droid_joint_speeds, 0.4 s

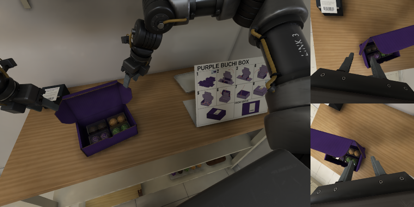R joints 119 27 -110 103 -57 10 -44, 584 -127 240, 29 28 -92, 57 -82 -7, 50. L joints 123 33 -114 113 -58 7 -33, 558 177 240, 33 -23 -92, -41 -91 8, 50. Torso joints 747. Base. Head -24 46. Camera 121 -33 584, 64 -28 -72, -40 -91 0

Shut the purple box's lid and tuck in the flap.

[-0.11, 0.00, 0.09, -0.27, -0.03, 0.18, 0.42, 0.54, -0.11, 0.05, 0.08, -0.23, 0.01, 0.17, 0.44, 0.55, 0.000, 0.000, 0.000, 0.000, 0.00, 0.00]
